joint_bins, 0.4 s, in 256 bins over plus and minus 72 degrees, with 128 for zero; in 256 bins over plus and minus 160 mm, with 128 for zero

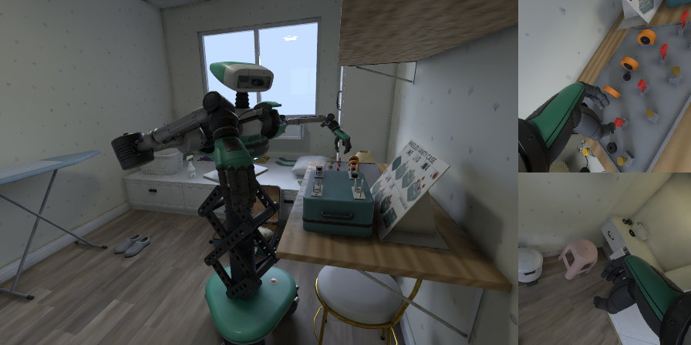R joints 132 98 -105 115 -114 87 -131, 423 -490 1116, 1 1 -100, 82 -57 0, 42, tips 15 18 125, 21 75 125, 4 76 125, -12 76 122, -28 78 109. L joints 114 120 -104 86 109 -67 -51, 277 657 970, 0 0 -100, -98 21 0, 37, tips 15 -21 124, 24 -73 125, 7 -72 125, -10 -40 66, -21 -39 60. Torso joints 283. Base. Camera 753 -881 1336, -56 77 -30, 81 58 -4

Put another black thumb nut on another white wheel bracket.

128 128 128 128 128 128 128 112 128 128 128 128 128 128 128 128 128 128 128 128 128 128 128 132 125 124 106 130 130 123 97 128 128 128 128 128 128 128 128 128 128 128 128 128 128 128 127 128 128 128
